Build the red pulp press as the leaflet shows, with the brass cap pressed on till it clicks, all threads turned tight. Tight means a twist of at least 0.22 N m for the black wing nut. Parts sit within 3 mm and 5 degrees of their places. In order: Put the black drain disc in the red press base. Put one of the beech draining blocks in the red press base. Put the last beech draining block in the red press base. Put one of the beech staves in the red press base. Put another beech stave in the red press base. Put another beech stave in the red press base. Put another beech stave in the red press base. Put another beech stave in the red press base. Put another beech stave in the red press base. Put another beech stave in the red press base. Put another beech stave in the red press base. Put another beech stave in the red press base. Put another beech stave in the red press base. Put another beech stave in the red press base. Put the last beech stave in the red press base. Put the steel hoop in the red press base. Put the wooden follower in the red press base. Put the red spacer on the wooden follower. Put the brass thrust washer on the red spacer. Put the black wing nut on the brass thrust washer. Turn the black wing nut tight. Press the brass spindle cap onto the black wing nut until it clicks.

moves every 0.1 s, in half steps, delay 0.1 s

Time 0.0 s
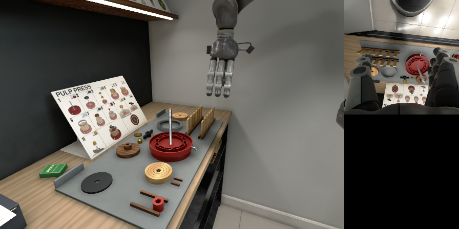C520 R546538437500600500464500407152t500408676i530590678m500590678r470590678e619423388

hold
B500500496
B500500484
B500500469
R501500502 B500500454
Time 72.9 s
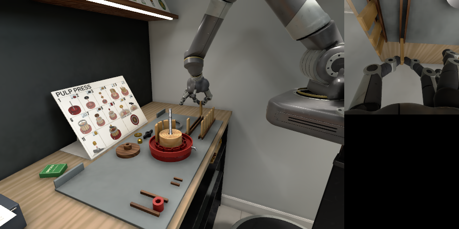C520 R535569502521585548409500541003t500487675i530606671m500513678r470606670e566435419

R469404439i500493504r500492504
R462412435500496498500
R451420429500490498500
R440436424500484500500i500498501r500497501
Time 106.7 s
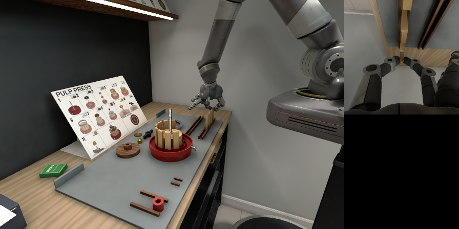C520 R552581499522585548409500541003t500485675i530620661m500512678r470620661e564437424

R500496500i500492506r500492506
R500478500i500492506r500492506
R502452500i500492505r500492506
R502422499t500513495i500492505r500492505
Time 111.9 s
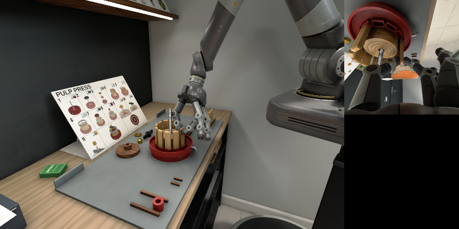C520 R507574415470585456578496438003t500486675i530595676m500512677r470596676e566434404

hold
R502498500t500510496m500484493r500499500
R500496500t500503499m500494498
R500494500t500499500m500501500r500501500
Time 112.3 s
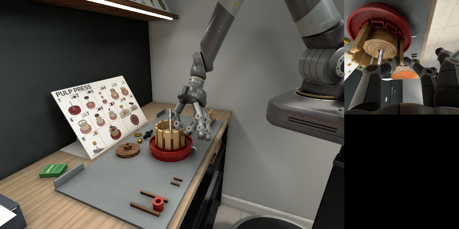C520 R507574415470585456578496438003t500486675i530595676m500512677r470595676e566434404

R500492500t500498500m500502500r500501500e501498494
R503482503t500497500m500503500e512492495
R506466510t500496500m500503500
R518442527t500494500i500515492m500505500r500514492
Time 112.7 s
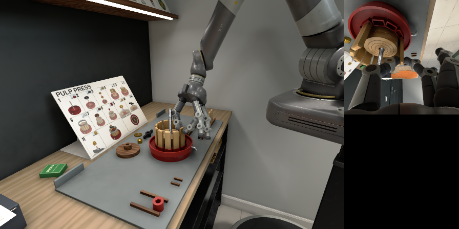C520 R507570416470585456578496438009t500483676i530595676m500515678r470596676e570432403

R532428547500498500500i500517491r500520487
R545444570500494500500i500517490r500520487
R553474587500490500500i500516489m500502500r500516489
R553498595500488500500i500514490r500510493
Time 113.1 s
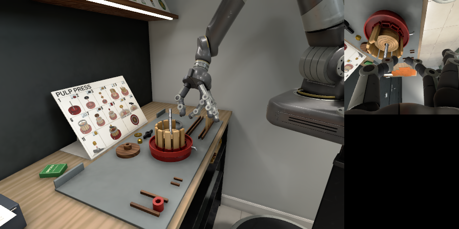C520 R513559425470585456580497440018t500478676i530610668m500519678r470613666e579426407

R555512596500486502500i500511492r500507494
R555518596501486502500
R555520596502488500500i500502498r500502498
R555518596502486500500r500505496
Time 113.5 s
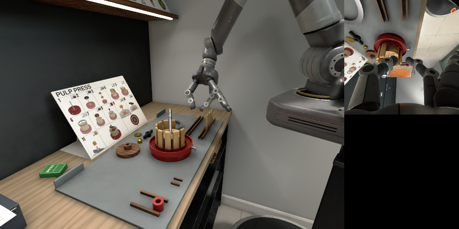C520 R527560449474585454586499449019t500478676i530623658m500521678r470621660e573430421

R555520596502486500500r500505496
R551532588500488500500
R542544572500490500500r500500499
R525548543
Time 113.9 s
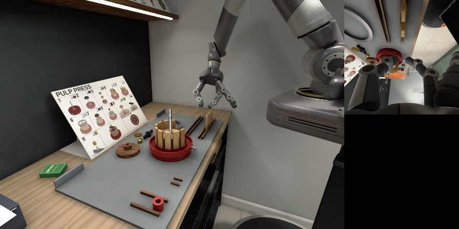C520 R539566468478584451590499457019t500478676i530625657m500521678r470624657e567438436

R510542517502498500500r500502498
R501524502
R500508498
R500500498
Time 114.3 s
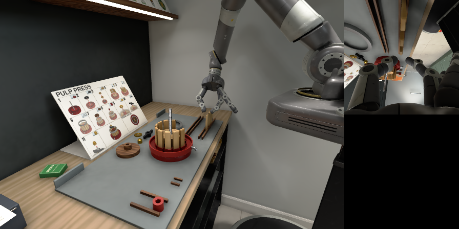C520 R541574472479585451591500459019t500478676i530625657m500521678r470622659e564442440

hold
hold
hold
R500508500
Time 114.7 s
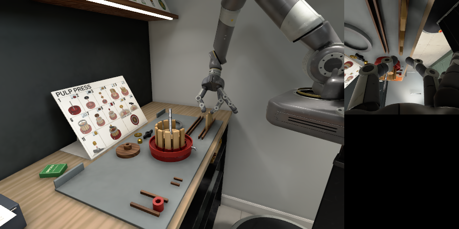C520 R541574472478585451591500459019t500478676i530625657m500521678r470623659e564442440

R498518500
R498526501e482518506
R500528502t500504500m500496500r500502498e482520508
R500524500m500495500e486516507
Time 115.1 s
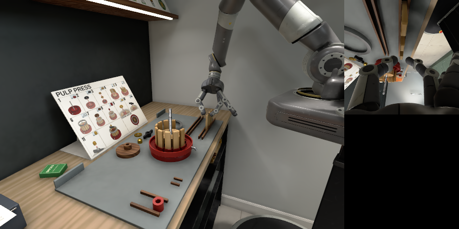C520 R541579472479585451591500459019t500478676i530625657m500520678r470623659e561446441

R500518500t500504500m500495500
Rt500504500m500495500
R500502500t500504500m500495500
Rt500504500m500495500
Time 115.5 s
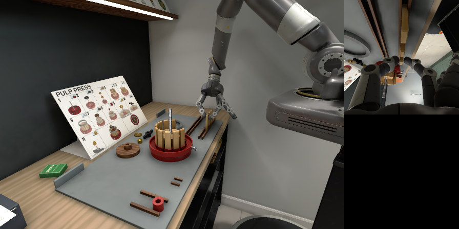C520 R541581472479585451591500459009t500482676i530625657m500515678r470622659e560447442

Rt500504500m500495500
Rt500504499i500498501m500492497r500502498
Rt500509496i500493506m500485492r500498502
Rt500513493i500493506m500478488r500494505
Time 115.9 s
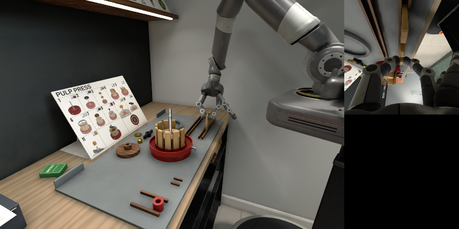C520 R541581472478585452591500459005t500484676i530623658m500512679r470621660e560447442

Rt500513494i500492506m500479490r500492506
R500496500t500514494i500492506m500478490r500491506
R500476500i500492506r500494504
R499452496i500492505r500498501
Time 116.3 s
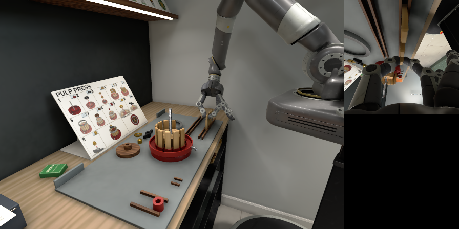C520 R541579472478585451591500459003t500485675i530613666m500512678r470607671e561446441

R486434474500496500500i500492505
R467430449500492500500i500492505r500503498
R450448424499488498500i500492505
R442470408499484498500i500492505
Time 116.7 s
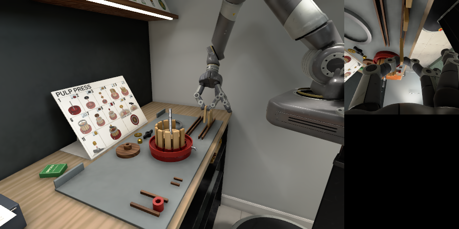C520 R536567465480585451593500462003t500485675i530605671m500512678r470604673e566438433

R439482403499484498500
R437482403499484498500
R437482401499484498500
R437484401499484498500
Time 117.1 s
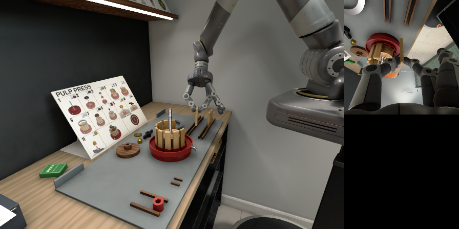C520 R522562443489585449597498474003t500485675i530598675m500512678r470604673e567434421

R440496405498484500500
R446510417498486500500
R467528447498492500500
R486540480
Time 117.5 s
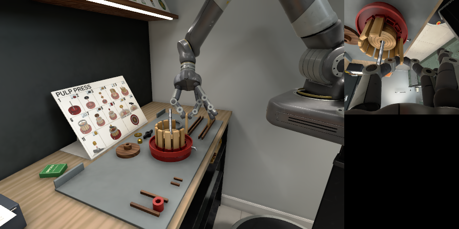C520 R510563423496585447599496485003t500485675i530598676m500512678r470604673e565435411

R499528498500500502500
hold
hold
hold
